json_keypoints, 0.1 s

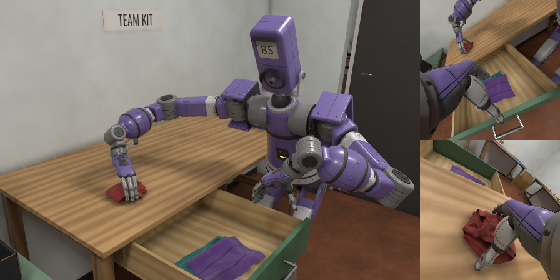R 497 -414 813, 1 1 -100, 45 89 2, 96, tips 15 -22 117, 21 116 119, 4 116 119, -12 116 116. L 406 145 922, -9 6 -99, 2 100 6, 96, tips 15 12 123, 21 -104 125, 4 -106 126, -13 -106 121. Base. Camera 1351 531 1491, -78 -53 -35, -57 82 3
{"right": {"points": [496.3, -415.2, 933.2, 470.9, -465.2, 812.3, 523.5, -361.8, 814.1], "thumb": [14.7, -22.5, 117.4], "index": [20.9, 116.2, 118.5], "middle": [3.9, 116.3, 119.4], "ring": [-12.3, 116.4, 115.9]}, "left": {"points": [416.5, 137.6, 1041.5, 407.2, 202.4, 925.4, 404.9, 86.6, 918.9], "thumb": [15.1, 12.1, 123.1], "index": [21.0, -103.9, 124.8], "middle": [3.6, -106.4, 125.7], "ring": [-12.9, -106.4, 121.2]}, "base": [0.0, 0.0, 0.000]}

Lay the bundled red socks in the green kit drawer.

{"right": {"points": [496.3, -415.2, 933.4, 471.0, -465.3, 812.5, 523.5, -361.9, 814.3], "thumb": [14.7, -11.6, 123.1], "index": [20.9, 101.7, 125.2], "middle": [3.9, 104.0, 125.5], "ring": [-12.3, 104.6, 121.6]}, "left": {"thumb": [15.2, 12.0, 123.5], "index": [21.0, -104.9, 124.5], "middle": [3.6, -106.6, 125.6], "ring": [-12.8, -106.6, 121.1]}, "base": [0.0, 0.1, 0.000]}
